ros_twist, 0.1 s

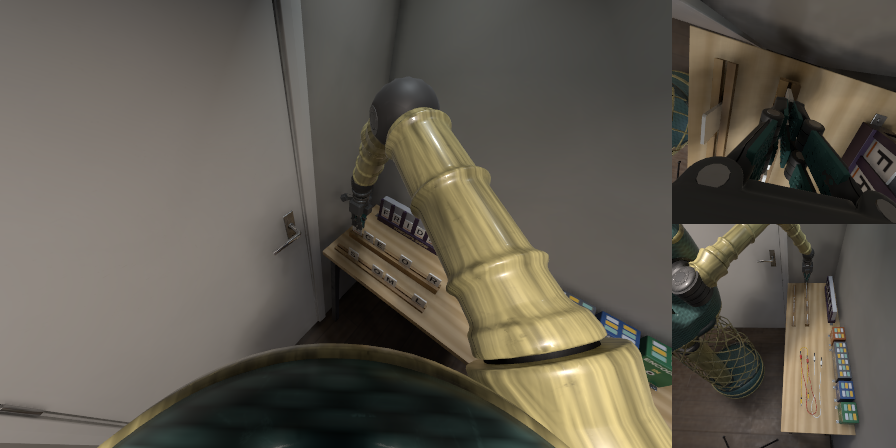R 864 -69 880, 1 0 -100, 76 -65 1, 4. Base. Head 2 48. Camera 130 2 1692, 67 2 -74, 3 -100 0

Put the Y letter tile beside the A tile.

twist: {linear: {x: -0.007, y: -0.034, z: 0.202}, angular: {x: 0.00, y: 0.00, z: 0.00}}
gripper: {position: 0.000}
cmd_vel: {linear: {x: 0.000, y: 0.000}, angular: {z: 0.00}}
head: {pan: 0.00, tilt: 0.00}
